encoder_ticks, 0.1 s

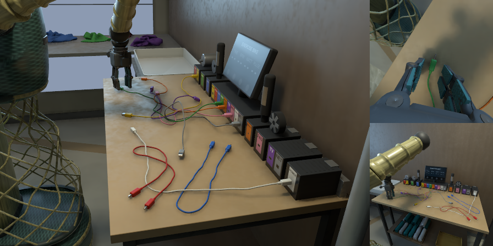R joints 115 14 53 127 -86 -52 -14, 488 57 31, 0 0 -100, 89 45 0, 44. Torso joints 660. Base. Camera 564 -1401 523, 13 89 -43, 99 -13 2
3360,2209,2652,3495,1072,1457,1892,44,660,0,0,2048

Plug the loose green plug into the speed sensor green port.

3349,2205,2643,3494,1045,1463,1905,24,660,0,0,2048
